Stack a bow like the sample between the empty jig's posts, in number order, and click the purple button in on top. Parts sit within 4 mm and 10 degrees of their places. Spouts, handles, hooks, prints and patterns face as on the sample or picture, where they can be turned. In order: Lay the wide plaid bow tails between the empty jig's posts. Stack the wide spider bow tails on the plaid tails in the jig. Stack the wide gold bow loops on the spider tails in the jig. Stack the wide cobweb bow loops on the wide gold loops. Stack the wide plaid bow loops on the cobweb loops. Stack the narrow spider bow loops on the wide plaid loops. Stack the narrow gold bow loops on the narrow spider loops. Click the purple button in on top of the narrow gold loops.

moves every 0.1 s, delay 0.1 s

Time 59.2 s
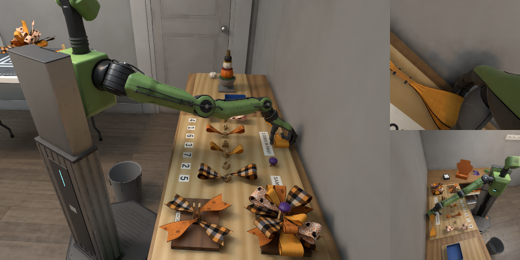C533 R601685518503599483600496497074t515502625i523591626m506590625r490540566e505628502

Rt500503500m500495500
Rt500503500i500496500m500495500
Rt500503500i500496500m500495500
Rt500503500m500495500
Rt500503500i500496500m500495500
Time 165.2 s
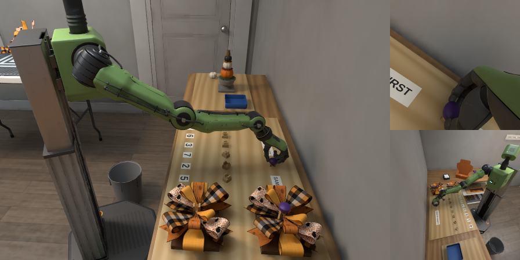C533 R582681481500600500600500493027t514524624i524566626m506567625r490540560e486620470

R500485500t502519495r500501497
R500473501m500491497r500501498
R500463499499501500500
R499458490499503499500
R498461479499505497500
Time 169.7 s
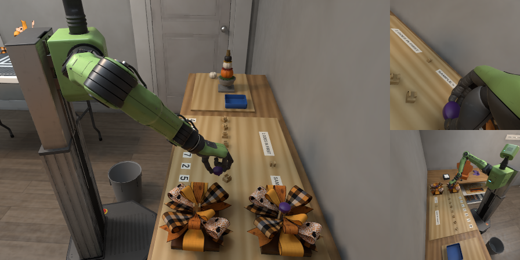C533 R512653423516599501598484511027t514524624i524566626m506567625r490543556e446556388

B500500434
B500500443
B500500456
B500500472
R501500501
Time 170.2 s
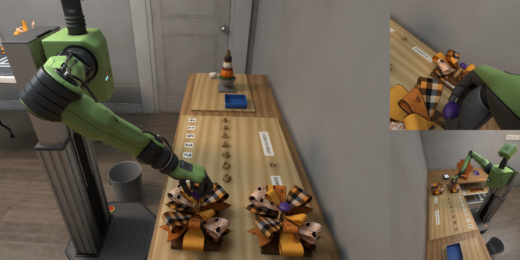C533 R498653404516599499599484495027t514524624i524566626m506567625r490543556e424556378

R502499502
hold
R500500501
hold
hold
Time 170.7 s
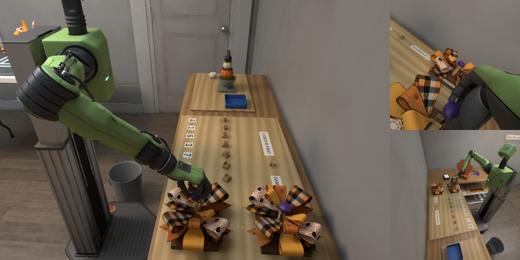C533 R498653404516599499599484495027t514524624i524566626m506567625r490543556e424556378

hold
hold
R501503501500500503500
R502507501501500505500
R503508501501500506500
R503507502501500505500
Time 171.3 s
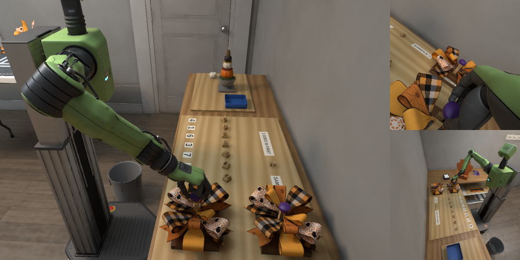C533 R498655405510599500599490495027t514524624i524566626m506567625r490543556e430553381

R502506501501500504500
R501506500501501504500
R501506500500501504500
R501506501
R502506501499500503500
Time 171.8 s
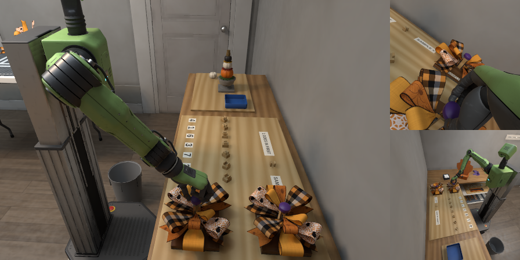C533 R499659405503600501600497494027t514524624i524566626m506567625r490543556e438550385

R502505500499501503500
R501506500499501503500
R500506501499501502500
R500504501
R500502500500500501500
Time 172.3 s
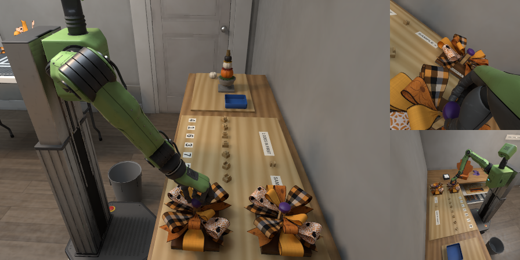C533 R499661405499600499600501493027t514524624i524566626m506567625r490543556e443550389

hold
R500500500
Rt502523493i498487496m500490496
R501503500500501501500t504535487i498481493m500484493r500500501
R501507500499502502500t504538485i497479493m499482493
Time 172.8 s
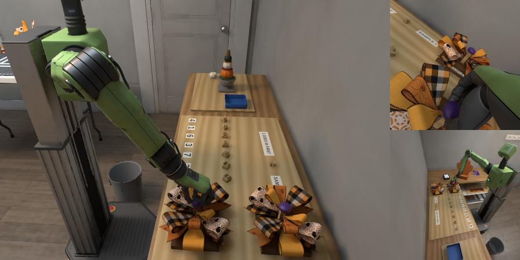C533 R499662405499600499600501493027t514524624i524566626m506567625r490543556e444550389

R501511500498502503500i497479492
R501513500498502504500t505539484i497481493
R500513499i497481493r500500499
R499511498
R503503497501500500500
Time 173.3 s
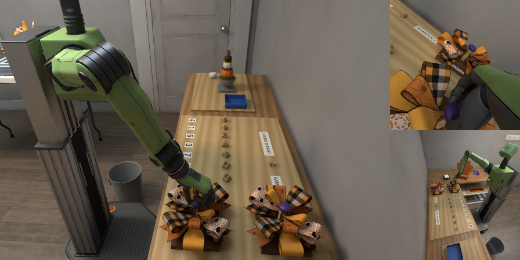C533 R500663405496600497599503490026t512521624i523561624m505563623r490543556e451550394

hold
hold
hold
hold
R498502497501499500500
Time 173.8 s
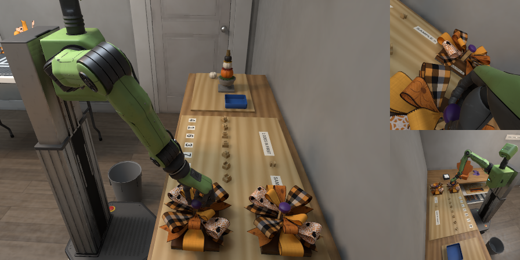C533 R501663406497600497599503490026t511519624i523559624m505562623r490543555e451549394

R496501497501498500500
R496501497
R496501498
hold
R497501498
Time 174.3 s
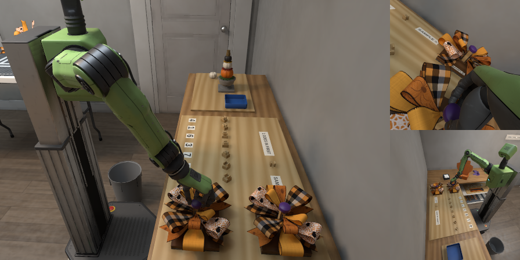C533 R500663405497600498600503492026t513521624i523561624m505563624r490543555e448550392

hold
hold
R498501498501500500500t506538486i498484494m501487494
R498499497t504530491i498488496m501490496
R498498498t503522495i499491498m501493498
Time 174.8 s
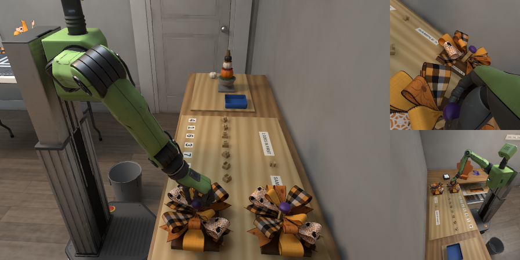C533 R500663405497600499600503492026t514523624i524563625m506565624r490543555e446550390

R498497498500499499500t502517496i498492498m500494498
R499496499t501513497i499493498m500495498
R500497499501500498500t501510498i498493498m500495498
Rt501509498i499494498m500496498
R501497500t500508498
